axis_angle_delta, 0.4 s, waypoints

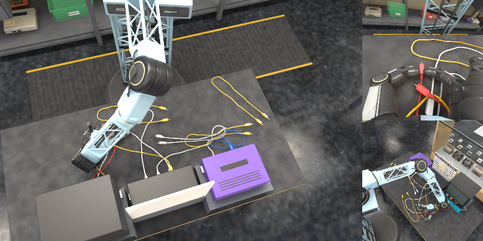R 532 -158 11, -77 6 -63, -6 99 16, 6, tips 0 -18 157, 30 115 165, 0 11 160, -30 121 160. Base. Camera 1095 137 1374, -41 5 -91, 0 100 6

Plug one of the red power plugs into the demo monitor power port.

position: 0.0 -0.1 3.0; rotation: -0.59 0.81 0.00 0.5; gripper: 0.0; thumb: 0.0 2.0 -1.1; index: 0.0 -1.3 0.9; middle: 0.0 -3.0 -2.1; ring: 0.0 -1.3 1.0
base: 0.0 0.0 0.0
